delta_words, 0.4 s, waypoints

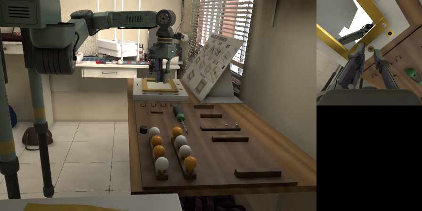R 32 273 1129, 0 100 0, 78 0 -63, 20. Base. Camera 366, 2 33 94, 100 -5 0

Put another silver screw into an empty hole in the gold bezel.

R right 58 near 135 ccw 18 B500500500
